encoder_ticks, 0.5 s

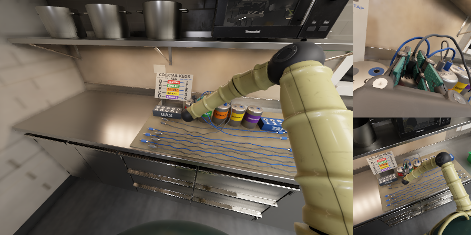R joints 120 8 36 99 32 90 137, 930 -88 195, 89 -46 2, -46 -89 -1, 18. Torso joints 660. Base. Camera 134 11 604, 80 10 -59, 13 -99 0
3417,2134,2460,3174,2417,3067,3612,18,660,0,0,2048

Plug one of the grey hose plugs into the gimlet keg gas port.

3428,2136,2460,3179,2432,3053,3608,0,659,0,0,2048
